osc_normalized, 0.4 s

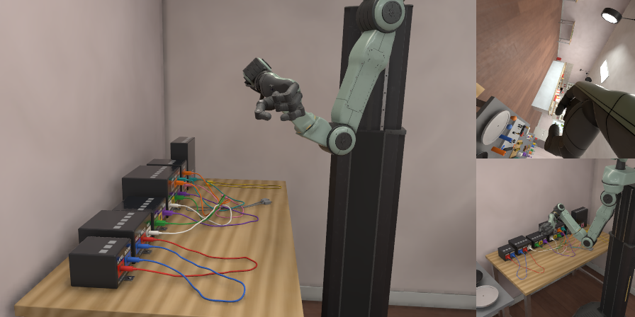R 494 -252 419, 89 -13 -43, 17 98 5, 12, tips 22 35 129, 24 78 131, 7 52 90, -14 49 80. Base. Camera 1484 -78 525, -95 -25 -20, -26 97 1

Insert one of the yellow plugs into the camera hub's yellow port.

[-0.001, 0.001, 0.003, 0.000, 0.000, 0.000, 0.80, 0.000, 0.000, 0.000, 0.000, 0.000, 0.000, 0.000, 0.000, 0.000, 0.000, 0.000, 0.000, -0.306, 0.000, 0.000]
